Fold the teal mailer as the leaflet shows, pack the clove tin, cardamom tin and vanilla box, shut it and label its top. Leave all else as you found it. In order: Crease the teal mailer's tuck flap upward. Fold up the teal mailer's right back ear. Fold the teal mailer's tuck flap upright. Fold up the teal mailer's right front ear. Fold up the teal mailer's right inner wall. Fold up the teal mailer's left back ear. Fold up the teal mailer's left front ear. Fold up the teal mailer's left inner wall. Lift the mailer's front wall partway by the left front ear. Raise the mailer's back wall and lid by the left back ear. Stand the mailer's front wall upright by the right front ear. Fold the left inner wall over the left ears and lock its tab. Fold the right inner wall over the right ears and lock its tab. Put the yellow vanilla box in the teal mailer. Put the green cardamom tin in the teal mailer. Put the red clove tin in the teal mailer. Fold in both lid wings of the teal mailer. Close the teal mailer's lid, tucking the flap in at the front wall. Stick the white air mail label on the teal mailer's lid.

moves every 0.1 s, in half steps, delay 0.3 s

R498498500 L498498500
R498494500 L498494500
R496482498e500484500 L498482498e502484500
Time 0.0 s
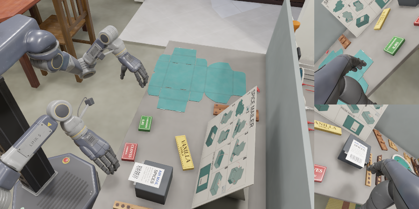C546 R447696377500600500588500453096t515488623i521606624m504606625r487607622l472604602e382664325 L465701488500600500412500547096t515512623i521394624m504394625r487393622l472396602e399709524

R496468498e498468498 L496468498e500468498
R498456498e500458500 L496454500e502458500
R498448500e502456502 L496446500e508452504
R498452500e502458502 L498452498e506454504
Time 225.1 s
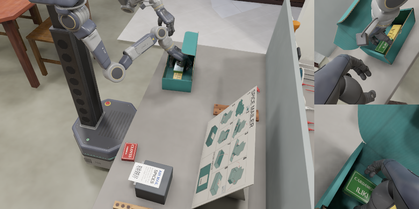C546 R524723543500600500598500482077t515501624i524592625m507592625r490540564l479539559e442694497 L505697588500600500423500564031t515476624i523430625m506430625r490459566l478461560e447686659

R480414476
R468420453500504500500
R453446427500506500500e474508472
R445472409500506500500e446520470
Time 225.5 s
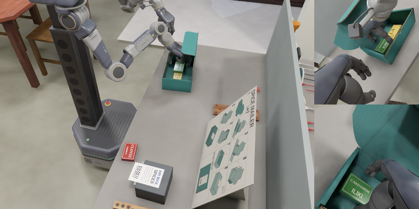C546 R523714543500600500598500482077t515501624i524592625m507592625r490540566l479539559e444693497 L505697588500600500423500564031t515476624i523430625m506430625r490459566l478461560e447686659

R442488403500506500500e431526479
R443494401500506500500e426528488
R447498399e427524498
R451498399498502501500
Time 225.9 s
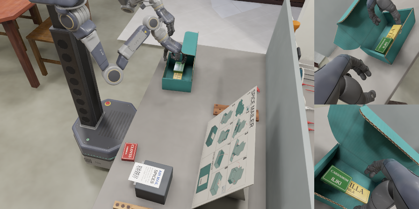C546 R514702528500600500598500479077t515501624i524592625m507592625r490540566l479539559e439695492 L505697588500600500423500564031t515476624i523430625m506430625r490459566l478461560e447686659

R453500398
R455500397
R457500397501496502500
R459502396
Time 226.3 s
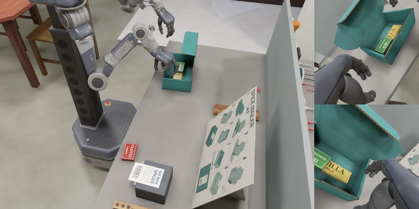C546 R503701506501600500597499476077t515501624i524592625m507592625r490540566l479539559e422701491 L505697587500600500423500564031t515476624i523430625m506430625r490459566l478461560e448686659

R459502396498496501500
R460502398498496501500
R460502398500496500500
R459500396500496500500e490492469
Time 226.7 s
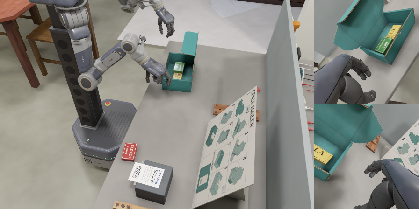C546 R494701483500600501597500478077t515501624i524592625m507592625r490540566l479539559e413703494 L505697587500600500423500564031t515476624i523430625m506430625r490459566l478461560e448686659

R459500396498496501500e491488460
R459502396498496501500
R459502396500496500500
R459500396
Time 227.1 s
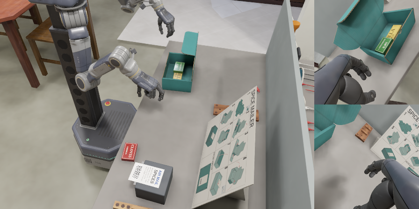C546 R484702457500600500598500481077t515501624i524592625m507592625r490540566l479539559e410701488 L505697587500600500423500564031t515476624i523430625m506430625r490459566l478461560e447686659

R460502398499496498500
R460504398
R460506398498498501500
R464524407498496501500
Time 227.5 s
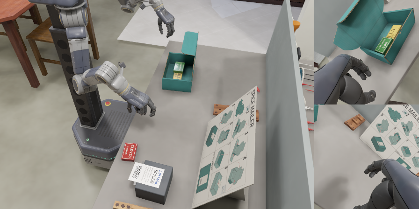C546 R476702437500600501599500483077t515501624i524592625m507592625r490540566l479539559e409698481 L505697587500600500423500564031t515476624i523430625m506430625r490459566l478461560e447686659

R469550422
R478564448
R491564480e491506509
R497548499
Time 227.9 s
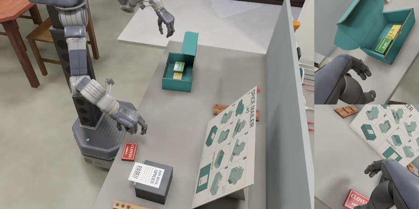C546 R468705415500600500599500487077t515501624i524592625m507592625r490540566l479539559e408693470 L505697587500600500423500564031t515476624i523430625m506430625r490459566l478461560e447686659

hold
R499502503
hold
hold
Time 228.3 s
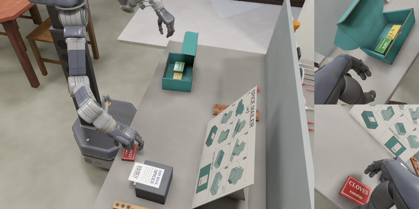C546 R465718408500600500599500487077t515501624i524592625m507592625r490540566l479539559e406693471 L505697587500600500423500564031t515476624i523430625m506430625r490459566l478461560e447686659

hold
R499498503
R500498504
R500498504
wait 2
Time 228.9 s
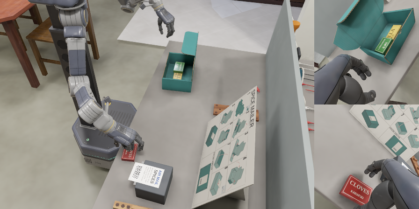C546 R465719408500600500599500487077t515501624i524592625m507592625r490540566l479539559e406694471 L505697587500600500423500564031t515476624i523430625m506430625r490459566l478461560e447686659

R498512496t500504500i500495500m500496500
R497528495t500505500m500495500
R498534496t500505500i500495500m500495500
R499530498t500505500i500495500m500495500
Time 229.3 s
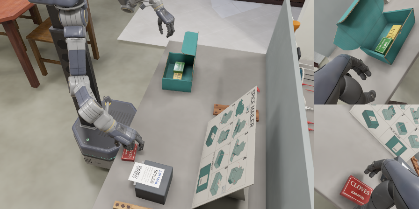C546 R465719408500600500599500487077t515501624i524592625m507592625r490540566l479539559e406694472 L505697587500600500423500564031t515476624i523430625m506430625r490459566l478461560e447686659

R498522501t500505500i500495500m500495500
R499512503t500505500i500495500m500495500
R498504501t500505500i500495500m500495500
R498500501t500505500i500495500m500495500
